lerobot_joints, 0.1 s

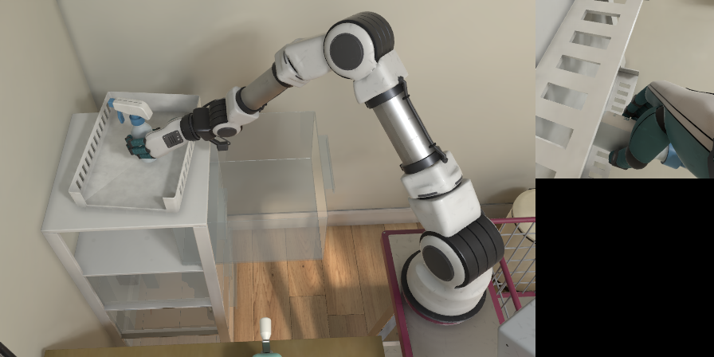R joints 58 44 28 101 -53 -30 -57, 932 -489 292, 67 -60 -43, 67 75 0, 45, tips 15 15 125, 20 75 125, 4 75 125, -12 74 122. Camera 637 414 1260, 0 -62 -78, -100 4 -2
{"j1.pos": 57.7, "j2.pos": 44.3, "j3.pos": 27.6, "j4.pos": 101.2, "j5.pos": -53.2, "j6.pos": -30.2, "j7.pos": -57.3, "grip.pos": 47, "thumb_x.pos": 15.2, "thumb_y.pos": 15.1, "thumb_z.pos": 124.5, "index_x.pos": 20.5, "index_y.pos": 75.1, "index_z.pos": 125.4, "middle_x.pos": 3.7, "middle_y.pos": 74.6, "middle_z.pos": 125.3, "ring_x.pos": -12.3, "ring_y.pos": 73.6, "ring_z.pos": 121.9}

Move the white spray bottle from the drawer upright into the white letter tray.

{"j1.pos": 57.5, "j2.pos": 44.6, "j3.pos": 27.3, "j4.pos": 101.3, "j5.pos": -52.9, "j6.pos": -30.6, "j7.pos": -57.9, "grip.pos": 31, "thumb_x.pos": 14.5, "thumb_y.pos": 44.1, "thumb_z.pos": 117.5, "index_x.pos": 20.1, "index_y.pos": 58.5, "index_z.pos": 121.6, "middle_x.pos": 4.1, "middle_y.pos": 66.3, "middle_z.pos": 123.3, "ring_x.pos": -12.4, "ring_y.pos": 69.0, "ring_z.pos": 121.1}
